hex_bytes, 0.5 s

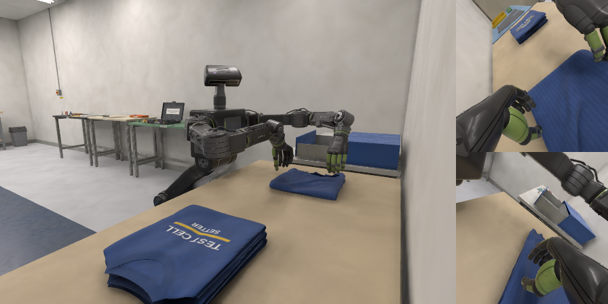R 235 310 1163, 4 100 9, 54 -9 84, 36, tips 15 21 124, 21 72 125, 4 72 125, -12 72 122, -27 75 109. L 449 300 1084, 6 99 10, 54 -12 84, 36, tips 15 -21 124, 21 -73 125, 4 -72 125, -13 -73 122, -28 -75 110. Base. Camera 1202, 0 21 98, 100 0 0

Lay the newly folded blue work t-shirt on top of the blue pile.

7DC5AB81779E7FF7FF9D78008008008008008008008008008008008008008008007EE43D81B7D57FB7FF9F5800800800800800800800800800800800800800800800800800800
